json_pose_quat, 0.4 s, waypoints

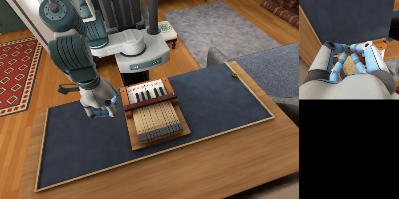R 441 -179 163, 0 0 -100, -52 86 0, 19, tips 0 -18 156, 18 0 156, 0 20 157, -20 0 157. Base. Camera 751 -75 621, -55 11 -83, 29 96 -6
{"arm": {"position": [0.441, -0.179, 0.163], "rotation": [0.001, -0.269, 0.963, -0.002], "gripper": 0.019, "thumb": [0.000, -0.018, 0.156], "index": [0.018, 0.000, 0.156], "middle": [0.000, 0.020, 0.157], "ring": [-0.020, 0.000, 0.157]}, "base": [0.000, 0.000, 0.000]}

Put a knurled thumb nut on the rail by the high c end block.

{"arm": {"position": [0.414, -0.126, 0.178], "rotation": [0.000, -0.548, 0.837, -0.002], "gripper": 0.004, "thumb": [0.000, 0.000, 0.146], "index": [-0.009, 0.000, 0.140], "middle": [0.000, -0.008, 0.140], "ring": [0.008, 0.000, 0.140]}}
